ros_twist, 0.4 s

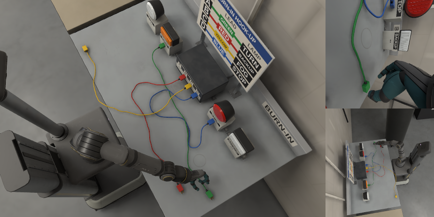R 413 -397 54, 4 -70 -71, 100 5 0, 24, tips 13 13 104, 12 65 105, 6 36 62. Base. Camera 241 -357 1255, 15 28 -95, 87 -49 0

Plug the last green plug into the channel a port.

twist: {linear: {x: 0.021, y: -0.066, z: -0.059}, angular: {x: 0.00, y: 0.00, z: 0.00}}
gripper: {position: 0.009}
thumb: {thumb_x: 0.001, thumb_y: 0.015, thumb_z: -0.002}
index: {index_x: 0.002, index_y: -0.016, index_z: -0.002}
middle: {middle_x: 0.000, middle_y: 0.000, middle_z: -0.003}
cmd_vel: {linear: {x: 0.000, y: 0.000}, angular: {z: 0.000}}
